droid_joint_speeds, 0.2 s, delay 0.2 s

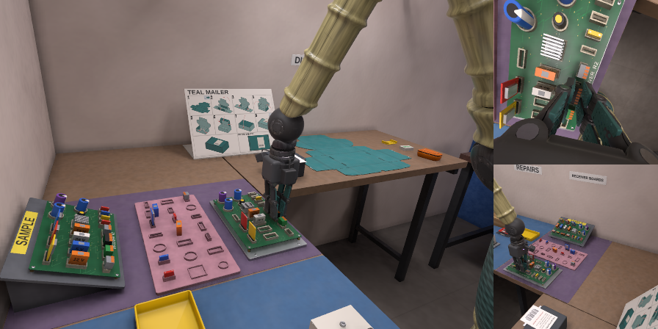R joints 151 -1 -18 130 24 -24 28, 542 -347 43, 1 0 -100, -91 -42 -1, 14. Torso joints 540. Base. Camera 651 370 448, -3 -93 -37, -100 1 6

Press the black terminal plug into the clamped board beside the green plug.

[-0.06, 0.04, 0.01, -0.01, 0.00, 0.06, -0.01, 1.00, -0.002, 0.000, 0.000, 0.00]
